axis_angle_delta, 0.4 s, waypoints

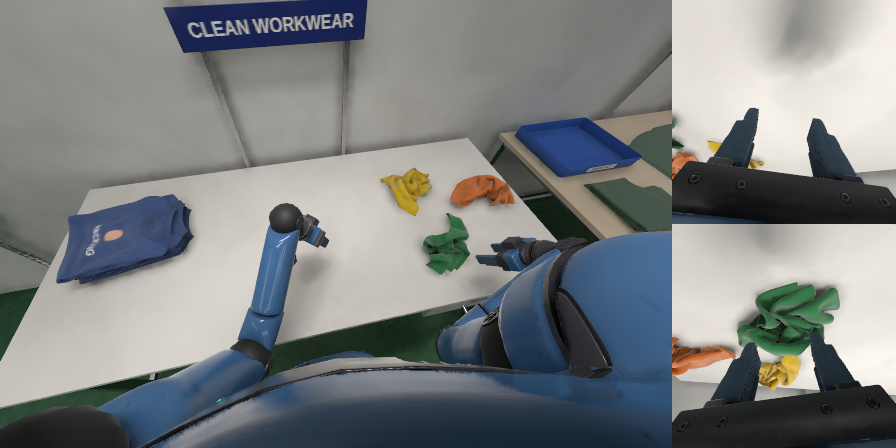R 335 -540 976, 50 8 -86, -34 93 -11, 56. L 499 -34 973, 27 -30 -91, 68 73 -4, 56. Base. Head -12 55. Camera 102 -10 1617, 56 -12 -82, -21 -98 0

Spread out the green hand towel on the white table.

right position: -0.1 -0.3 -0.2; rotation: 0.82 -0.35 -0.46 0.6
left position: -0.1 -0.3 0.1; rotation: 0.82 0.35 0.45 0.3
base: 0.0 -4.6 0.0
